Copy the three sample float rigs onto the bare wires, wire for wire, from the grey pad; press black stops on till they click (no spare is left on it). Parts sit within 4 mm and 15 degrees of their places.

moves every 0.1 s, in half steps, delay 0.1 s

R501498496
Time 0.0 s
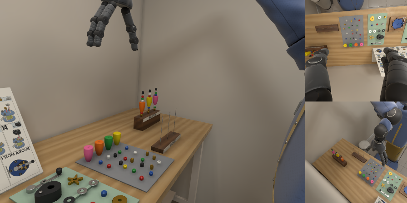C513 R471489419500600500442500418152t500408677i515590678m485590678e577395458

B499504496
B497514487
B494526474
B491538462
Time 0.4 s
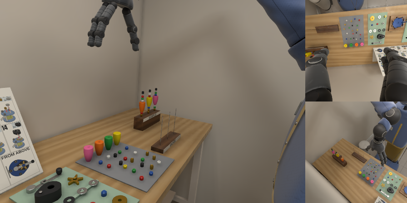C513 R471489421499600500440500420152t500408677i515590678m485590678e578395457

B489548452
B488555445
B488559441
B488560441
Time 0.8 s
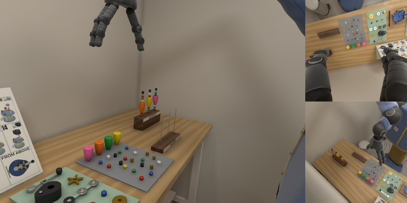C513 R474489422500600500429500430152t500408677i515590678m485590678e584395444

B488557445
B489550450
B490541459
B493530471
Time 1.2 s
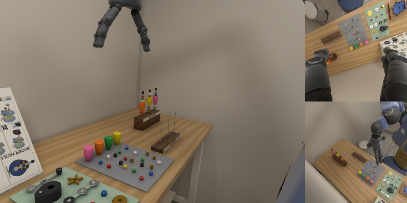C513 R477489425500600500419500442152t500408677i515590678m485590678e590395429

B496516484
hold
hold
hold
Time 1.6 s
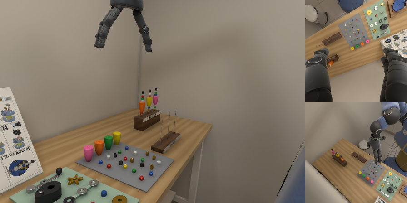C513 R478489426500600500416500445152t500408677i515590678m485590678e591395423

hold
hold
hold
hold
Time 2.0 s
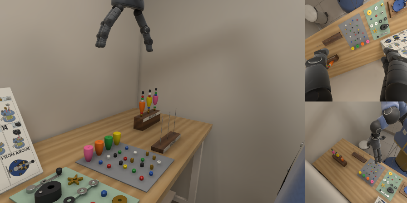C513 R478489426500600500416500445152t500408677i515590678m485590678e591395423

hold
hold
hold
hold
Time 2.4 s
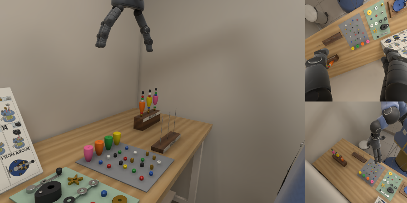C513 R478489426500600500416500445152t500408677i515590678m485590678e591395423

hold
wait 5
R500498486500490500500t500504500i500496500m500496500
R502500476500478500500t500512500i500488500m500488500
R504502472500470500500t500511500i500489500m500489500
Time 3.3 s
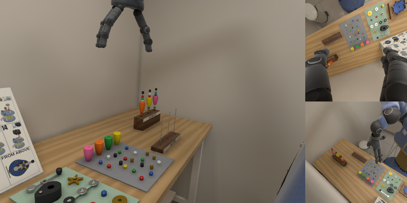C513 R478489424500600500419500441152t500411677i515587679m485587679e591395423

R504506474500466500500t500510499i500490499m500490499
R504510476500464500500t500507499i500490499m500490499
R501512478500464500500t500506500i500489500m500489500
R501514478500464500500t500506500i500488500m500488500e497494491
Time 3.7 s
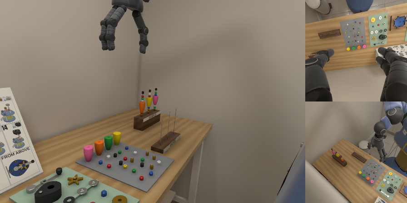C513 R479491420500600500437500422124t500425676i515571678m485571678e592393421

R501514480500464500500t500507500i500488500m500488500e497494491
R503516480500466500500t500508500i500488500m500488500e499498496
R503518482500466500500t500508500i500488500m500488500
R500518486500464500500t500508500i500488500m500488500
